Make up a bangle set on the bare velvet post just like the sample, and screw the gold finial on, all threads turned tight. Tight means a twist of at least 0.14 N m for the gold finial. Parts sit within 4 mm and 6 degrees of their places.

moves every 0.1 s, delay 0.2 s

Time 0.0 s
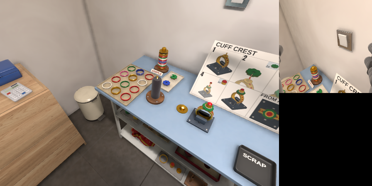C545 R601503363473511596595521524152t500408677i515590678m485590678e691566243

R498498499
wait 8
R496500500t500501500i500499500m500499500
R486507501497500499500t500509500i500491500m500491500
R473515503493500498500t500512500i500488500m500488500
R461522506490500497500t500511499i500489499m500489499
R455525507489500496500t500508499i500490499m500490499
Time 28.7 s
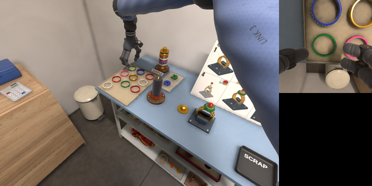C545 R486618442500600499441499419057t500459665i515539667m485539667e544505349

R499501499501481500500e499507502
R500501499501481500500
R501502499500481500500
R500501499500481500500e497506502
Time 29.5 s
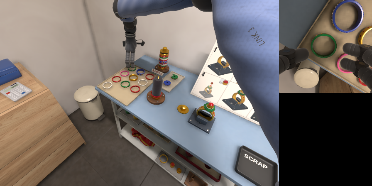C545 R486620442500600499495499400057t500459665i515539667m485539667e544506349

hold
hold
hold
R501507502e501518506
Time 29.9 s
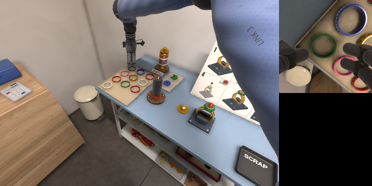C545 R486621442500600499505499400057t500459665i515539667m485539667e543505348

R502514503e502527509
R502518502
R501514500
R499511499
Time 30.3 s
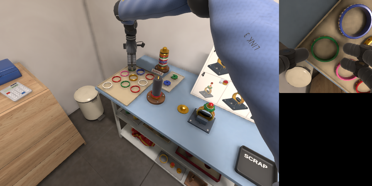C545 R487625443500600499505499400057t500459665i515539667m485539667e544510350

R500509499
R500506499
Rt500502498i500496494m500496494
Rt500504494i500495493m500495493
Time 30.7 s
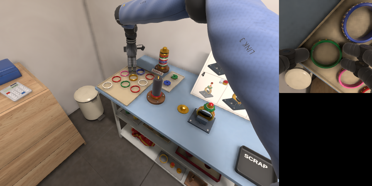C545 R487629443500600499505499400056t500460665i515539667m485539667e544514351

Ri500495495
Rt500505499i500499501m500499501
Rt500501504i500499502
R500497498t500502503i500498500m500497500
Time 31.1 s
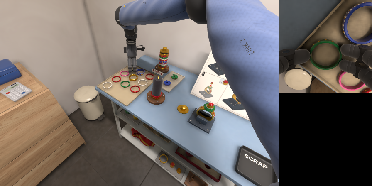C545 R487631443500600499505499400050t500462660i515534661m485535661e544514351

R500497498t500502501i500497498m500496498
R500497499t500503498i500498497
R500494499m500497498
R500483498t500504496i500498498m500497498
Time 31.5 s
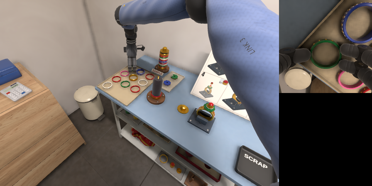C545 R487630443500600499505499400048t500463663i515533661m485534661e545514352

R502471494500498500500i500498499
R509465481500494500500t500504498i500497499m500497499
R516465468500490500500m500496499
R521467460500488500500t500505499i500496499
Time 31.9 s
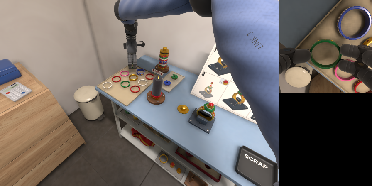C545 R487622441500600499507499400047t500464660i515533660m485534661e545509350

R522468458500488500500t500506498
R522469457499487500500i500495499m500495499
R522469457498487500500i500495498
R521469457498487500500t500507497i500494498m500494498
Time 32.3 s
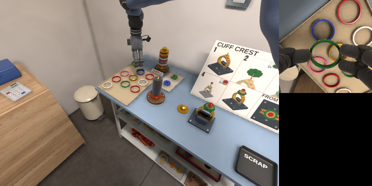C545 R496608425500600501524501403047t500464661i515533660m485534661e563493344

R521469457499487500500
R521469457499487500500t500508497i500493498e531470475
R521469457498487500500e529471473
R521472457498487500500t500509497i500492497m500493498
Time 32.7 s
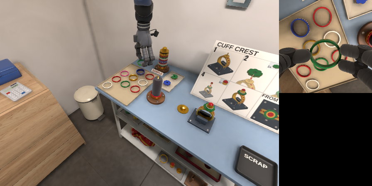C545 R505595407500600501543501410047t500464661i515533660m485534661e580478333

R522477456498487499500t500510497
R523491455499486499500t500511496m500492498
R522505455499486500500i500491497
R518513463498489500500
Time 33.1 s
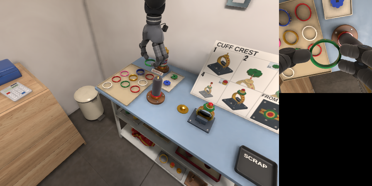C545 R514585389501600501559500419047t500464661i515532660m485534661e594466321

R513513474498492500500t500512495i500490496m500491497
R505508486e507501498
hold
hold
